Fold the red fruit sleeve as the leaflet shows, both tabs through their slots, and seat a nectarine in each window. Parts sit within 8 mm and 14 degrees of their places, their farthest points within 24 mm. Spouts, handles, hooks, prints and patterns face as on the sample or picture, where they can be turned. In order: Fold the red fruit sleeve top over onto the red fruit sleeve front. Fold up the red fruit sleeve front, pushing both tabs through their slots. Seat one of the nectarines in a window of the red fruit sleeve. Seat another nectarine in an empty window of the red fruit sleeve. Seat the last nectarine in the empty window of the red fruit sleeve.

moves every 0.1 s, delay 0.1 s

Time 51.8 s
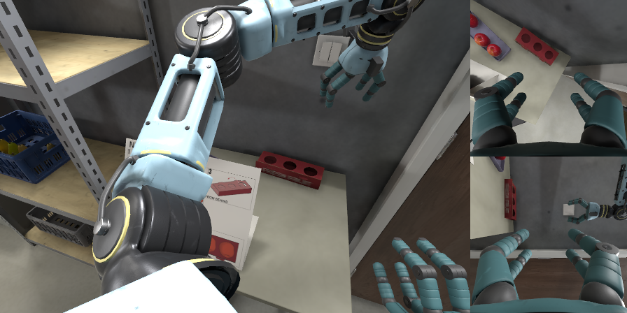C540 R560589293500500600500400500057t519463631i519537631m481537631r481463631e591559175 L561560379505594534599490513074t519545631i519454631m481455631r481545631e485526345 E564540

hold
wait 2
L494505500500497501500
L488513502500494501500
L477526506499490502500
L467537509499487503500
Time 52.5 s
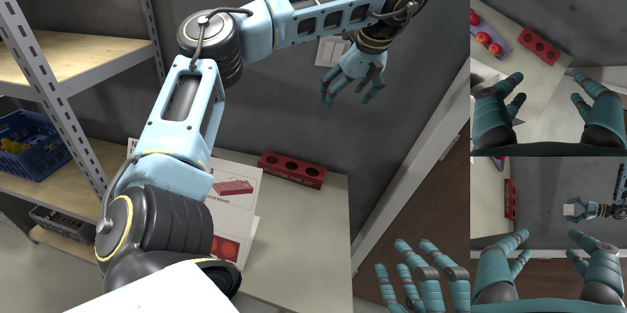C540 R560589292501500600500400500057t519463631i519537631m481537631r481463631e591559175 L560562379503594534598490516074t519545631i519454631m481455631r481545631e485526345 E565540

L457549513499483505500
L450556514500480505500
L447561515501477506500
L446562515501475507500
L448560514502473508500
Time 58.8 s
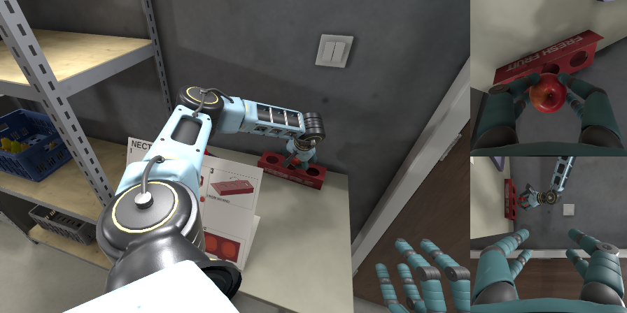C540 R560589292501500600500400500057t519463631i519537631m481537631r481463631e591558174 L551631403510587548426475562024t519521630i519480630m481465631r481534631e477559353 E565540

L536509498499485477500
L521505498499491485500
hold
hold
hold
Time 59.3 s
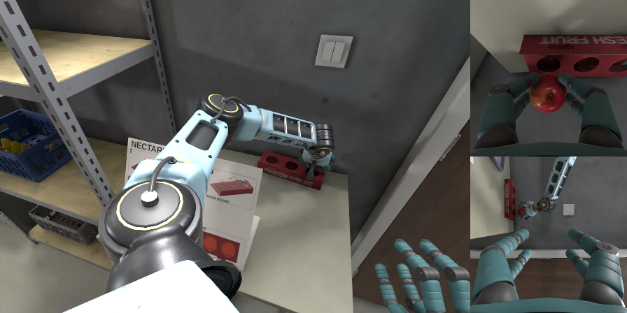C540 R560589292501500600500400500057t519463631i519537631m481537631r481463631e591559174 L566635403525582551411500545024t519521630i519480630m481465631r481534631e484561351 E565540

hold
L498508499501500500500
L497517499
L497522499
L498520499501500500500t500495499i500509498r500484497
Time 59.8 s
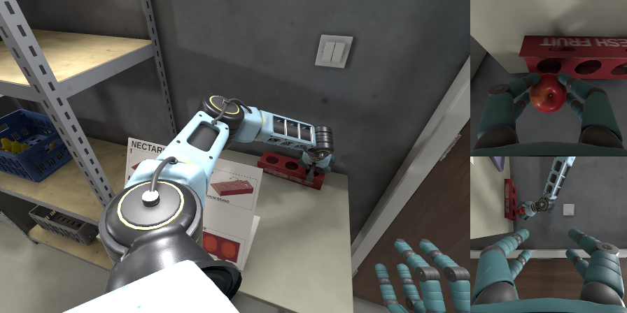C540 R560589292501500600500400500057t519463631i519537631m481537631r481463631e591559174 L566638403526582551411500545024t519521630i519480630m481465631r481534631e485562351 E565540

L499515499
L499510498t500496499i500506498m500513498r500488498
Lt500498499i500502499m500504499r500496499
Lt500501500i500499500m500499500r500501500
Lt500503500i500497500m500497500r500503500
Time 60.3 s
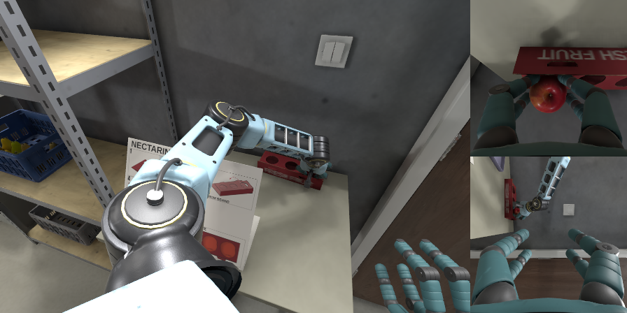C540 R560589292501500600500400500057t519463631i519537631m481537631r481463631e591559174 L566644403526582552410500545025t519521630i519479630m481464631r481534631e487565351 E565540

Lt500505500i500495500m500496500r500505500
Lt499519500i500481500m500488500r500513500
Lt499520500i500478500m500488500r500509500
Lt499513501i500484500m500494500r500503500
Lt500503501i500495500m500502500r500496500
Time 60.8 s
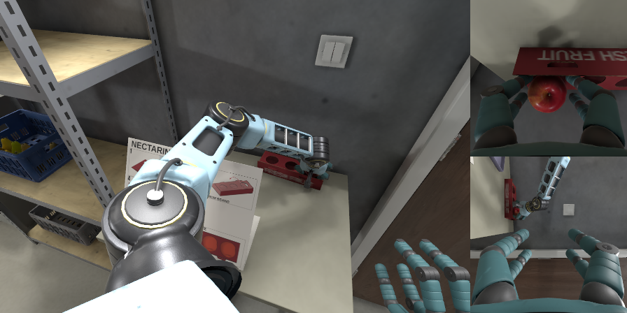C540 R560589292501500600500400500057t519463631i519537631m481537631r481463631e591559174 L566645403526582552411500545056t519537630i519465630m481454631r481544631e487565351 E565540

Lm500508500
Li500502501
hold
hold
Lr500499500
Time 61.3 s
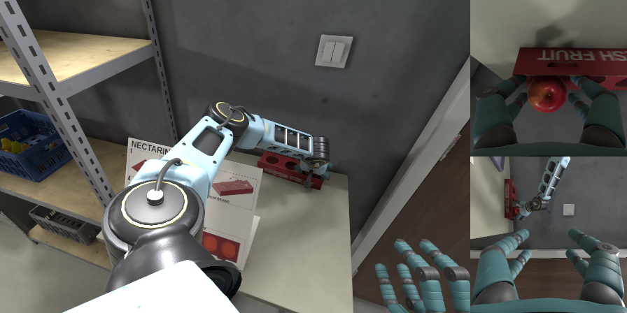C540 R560589292501500600500400500057t519463631i519537631m481537631r481463631e591559174 L566645403526582552411500545064t519540631i519460631m481459631r481541631e487565351 E565540

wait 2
L498491496
L497481493
L495465490
L492454488500501501500t500506500i500494500m500495500r500505500
L485458489501504505500
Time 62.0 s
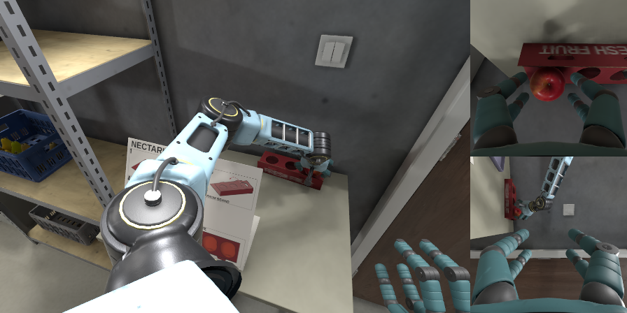C540 R560589292501500600500400500057t519463631i519537631m481537631r481463631e591559174 L565638401526582552411500545064t519540631i519460631m481459631r481540631e484563351 E565540

L476469491501507511500r500505500
L462481497501512519500
L449487502501517525500
L436491508500523532500
L428493510498527537500
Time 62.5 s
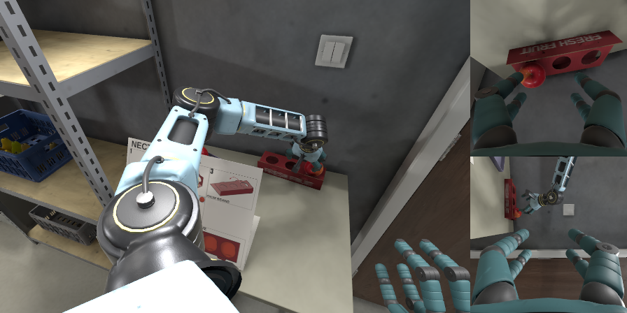C540 R560589292501500600500400500057t519463631i519537631m481537631r481463631e591559174 L552628400516585550420481557075t519546631i519455631m481455631r481545631e473558353 E565540

L425495511494533542500
L426497511490537546500
L427499510486540548500e489496499
L427502509482540547500e492498500
L424506508480538543500e490500499
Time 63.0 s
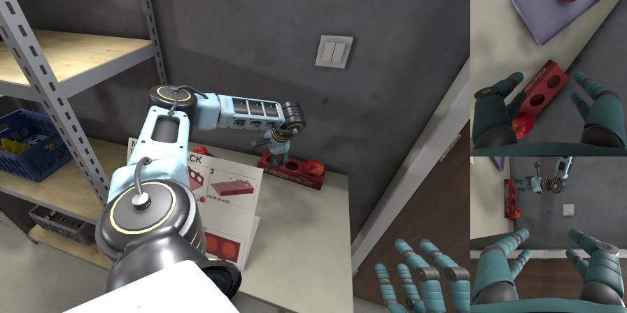C540 R560589292501500600500400500057t519463631i519537631m481537631r481463631e591559174 L522627405485590541476456587075t519546631i519455631m481455631r481545631e463557352 E565540

L422509508479534539500e486502498
L423511508479530533500
L429511507479526529500
L442510505482521523500
L458508504486515517500
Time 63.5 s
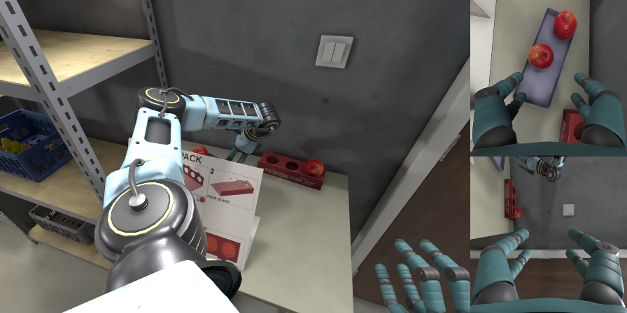C540 R560589292501500600500400500057t519463631i519537631m481537631r481463631e592559174 L492631409457586529534485593075t519546631i519455631m481455631r481545631e457558351 E565540

L475504502491509510500
hold
hold
L498499498500501501500
hold
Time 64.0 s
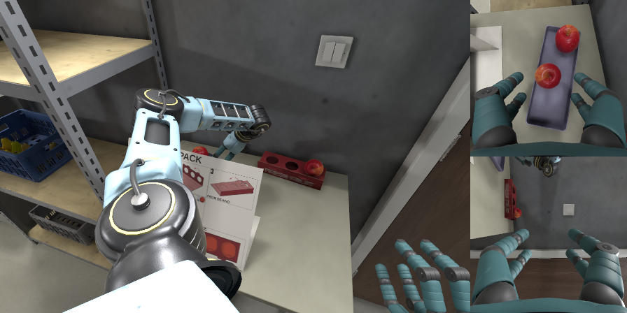C540 R560589292501500600500400500057t519463631i519537631m481537631r481463631e591559174 L484632410450583525544500590075t519546631i519455631m481455631r481545631e456558350 E565540

hold
hold
L493512502
L486526505500499500500
L480534507
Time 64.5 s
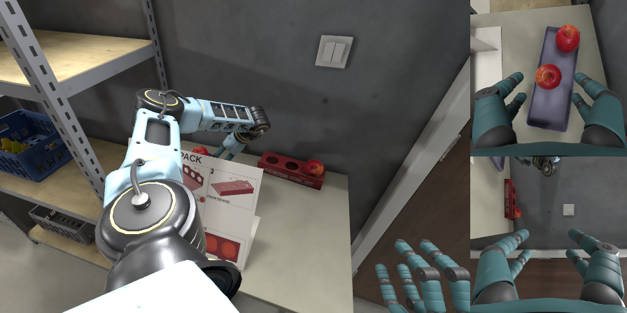C540 R560589292501500600500400500057t519463631i519537631m481537631r481463631e591559174 L482634410450583525545500589075t519546631i519455631m481455631r481545631e456558351 E565540

L479535508
L482528507
L487519505
L492510502
hold
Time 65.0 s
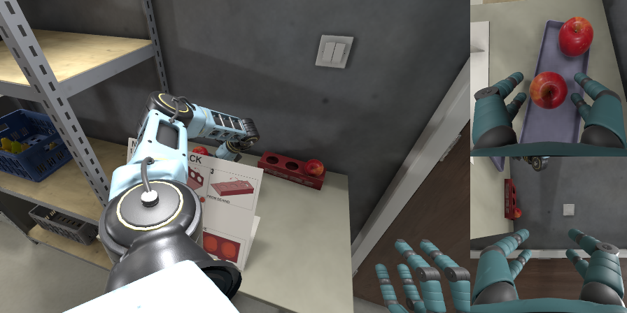C540 R560589292501500600500400500057t519463631i519537631m481537631r481463631e591559174 L476646413449583525544500590075t519546631i519455631m481455631r481545631e459561351 E565540

hold
Lt500495500i500505500m500506500r500494500
Lt500489500i500511500m500512500r500487500
Lt500489500i500511500m500512500
Lt500488500i500511500m500512500r500488500
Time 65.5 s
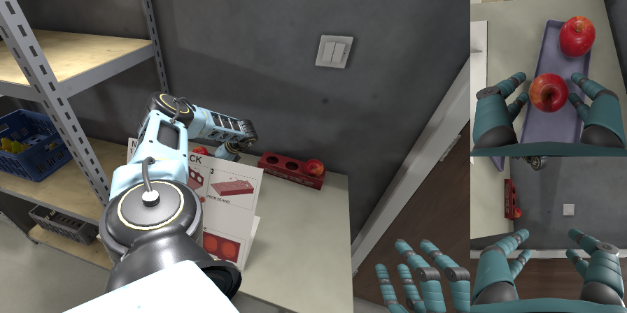C540 R560589292501500600500400500057t519463631i519537631m481537631r481463631e591559174 L475647413450583525544500590062t519539631i519461631m481462631r481538631e459561351 E565540

Lt500488500i500512500m500499500r500501500
Lt500488500i500512500r500501500
Lt500500499i500502499m500505499r500495499
Lt500500499i500504499m500512499r500488499
Lt500496498i500509497m500518497r500482497
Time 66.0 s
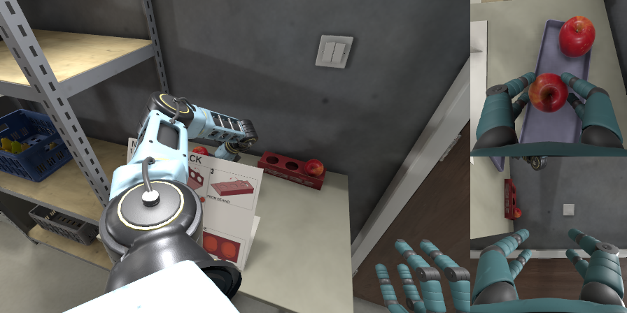C540 R560589292501500600500400500057t519463631i519537631m481537631r481463631e591559174 L475647413450583525544500590037t519527631i519473631m481463631r481537631e459561351 E565540

Lt500493498i500511497m500519497r500481497
hold
Lt500497499i500505498m500518497
Li500504499r500482497
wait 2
L500492498i500503499
L501482498
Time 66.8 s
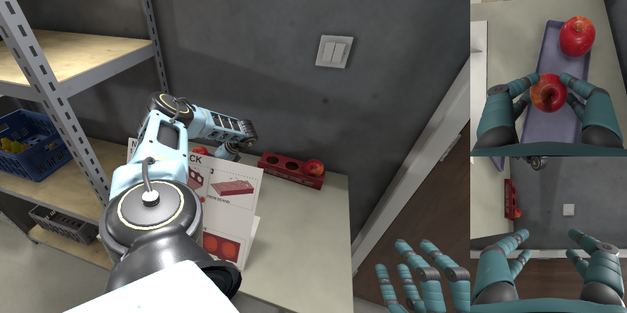C540 R560589292501500600500400500057t519463631i519537631m481537631r481463631e591559174 L475647413450583525544500590027t519523629i519479629m481466631r481535631e459561351 E565540

L503466497t500499500
L506454496
L513456495503497496500
L522467496507492492500
L534479497512487487500
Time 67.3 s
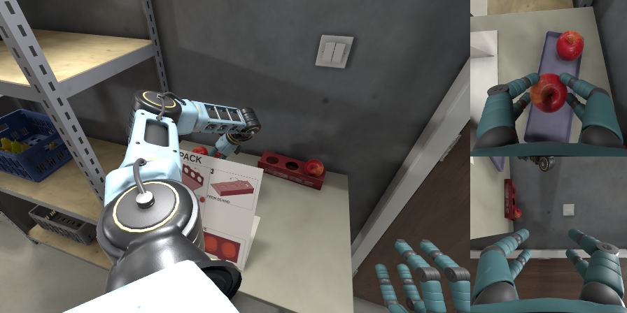C540 R560589292501500600500400500057t519463631i519537631m481537631r481463631e592559174 L477635413451583525544499590027t519523629i519479629m481466631r481535631e453559350 E565540

L545486498516482482500
L556489499519477476500
L562491499520472471500
L564493499521467464500
L563495499521463459500
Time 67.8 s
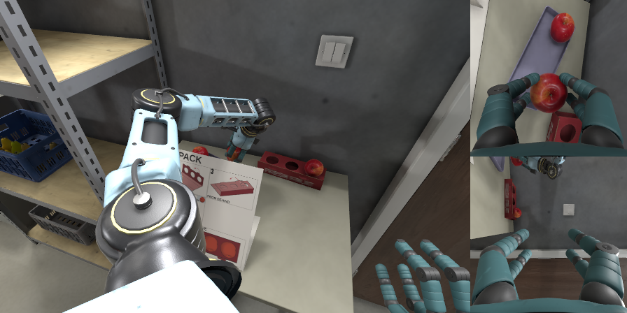C540 R560589292501500600500400500057t519463631i519537631m481537631r481463631e591559174 L496629412466588533516471594027t519523629i519479629m481466631r481535631e456558350 E565540

L562499498518460455500
L563502498515459453500e508498503
L565507498510462454500e515498504
L567510498507466456500
L565513498503470460500
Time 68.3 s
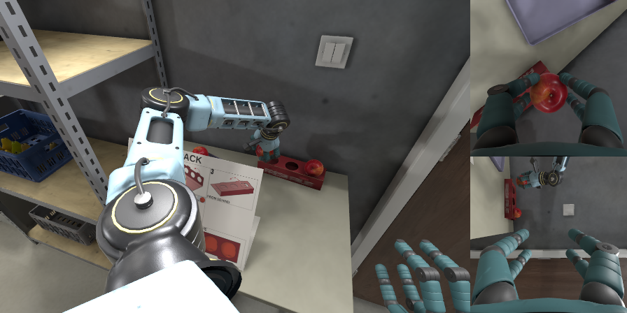C540 R560589292501500600500400500057t519463631i519537631m481537631r481463631e591559174 L523630413498589545445461574027t519523629i519479629m481466631r481534631e460558351 E565540

L560514497501475465500i500502500
L548512497499480471500
L535509498499485478500
L521505498499491486500i500503499
L510502498500496492500
